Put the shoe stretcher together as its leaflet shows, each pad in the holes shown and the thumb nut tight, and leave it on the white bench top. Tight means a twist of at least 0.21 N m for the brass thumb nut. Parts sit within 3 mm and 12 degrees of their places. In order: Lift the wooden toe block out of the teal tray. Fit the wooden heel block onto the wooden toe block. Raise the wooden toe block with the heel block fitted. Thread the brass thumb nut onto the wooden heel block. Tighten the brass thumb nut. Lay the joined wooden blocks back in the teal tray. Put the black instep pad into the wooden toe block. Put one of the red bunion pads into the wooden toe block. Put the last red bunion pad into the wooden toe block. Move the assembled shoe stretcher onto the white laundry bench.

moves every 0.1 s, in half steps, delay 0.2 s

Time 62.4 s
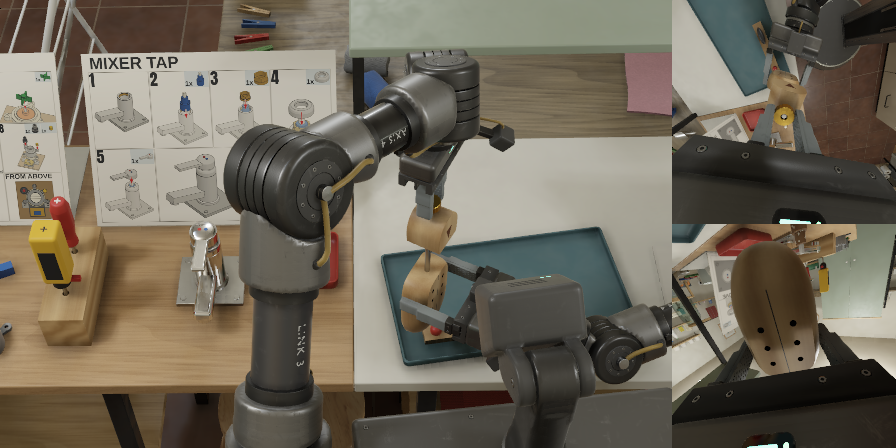C549 R524808488413501549451499413084e644801478 L527766487500600499446500416027e486692430

L501500498500530500500
L500500500
hold
L500500500500500500500
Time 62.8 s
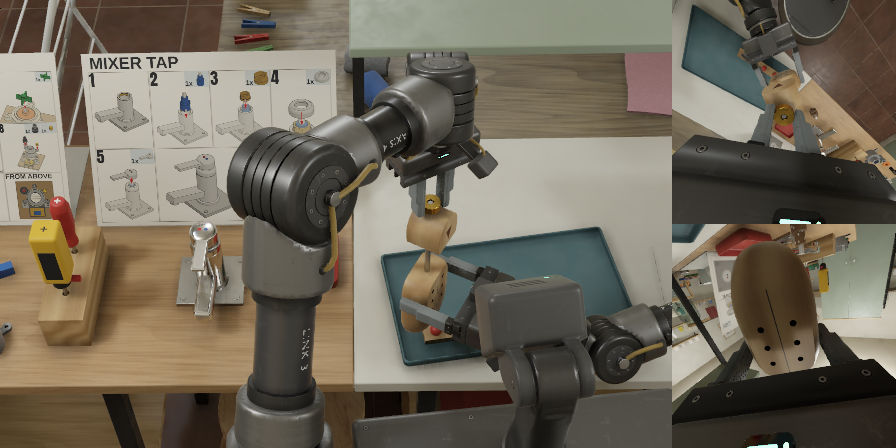C549 R524808488413501549451500413084e644801478 L527766486500600500411500455027e488690427

hold
L500500497500500500511
hold
L500498500
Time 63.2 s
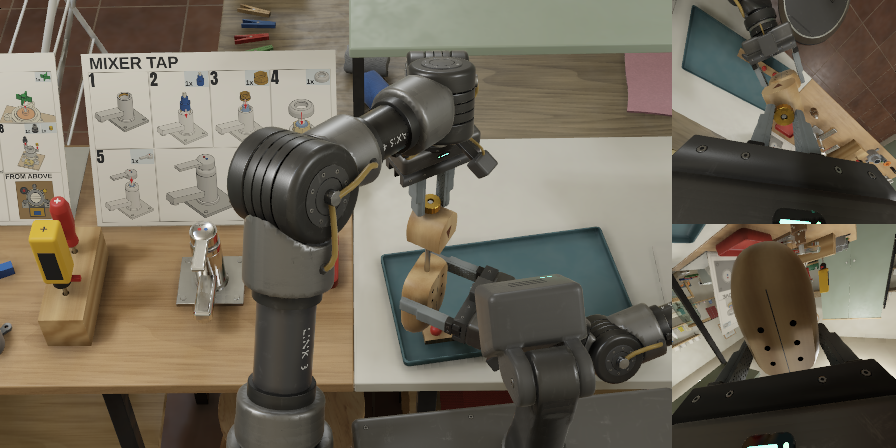C549 R524808488413501549451500413084e644801478 L527766486500600500411500455027e488690427

L500498500
L500498500500476500500
L501500498500432500500
L501500498500396500500
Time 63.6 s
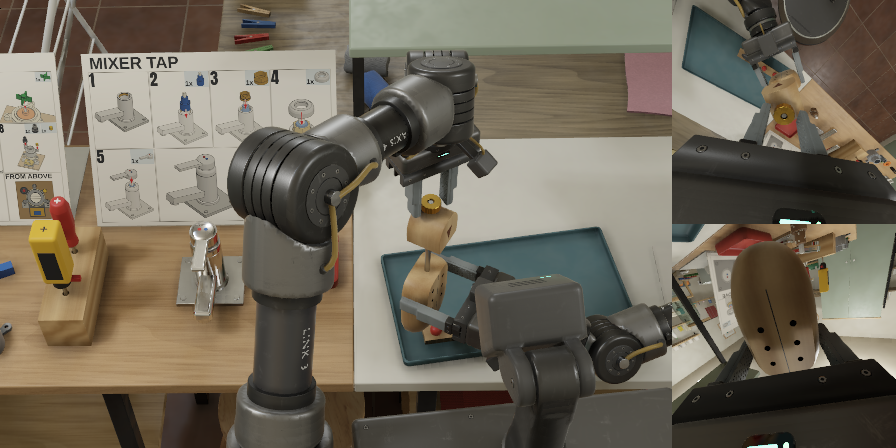C549 R524807488413501549451500413084e644801478 L527766487500600499411500454038e488690427

L498500499499382502500
L498500499499382502500
L500500500499380502500
L501500498502382501500
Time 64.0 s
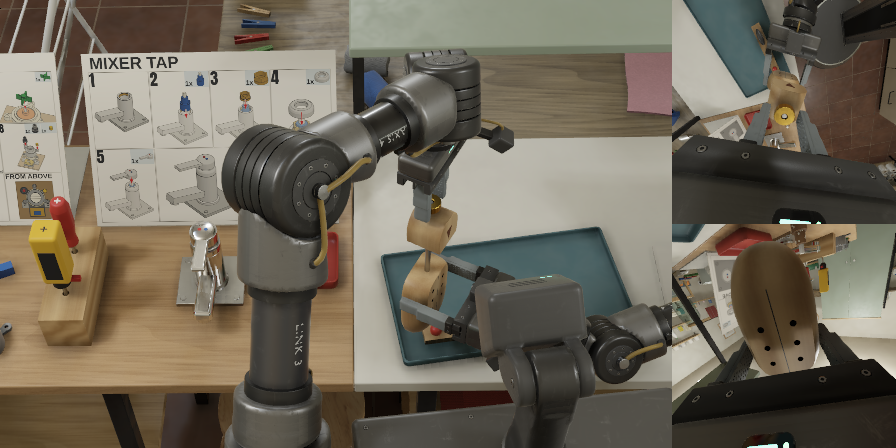C549 R524808488413501549451500413084e644801478 L527766486500600499462499408038e486692431

L501500498502380501500
L500498497500380500500e494512518
L498498499499380502500e498506509
L500500500499380502500e502502504
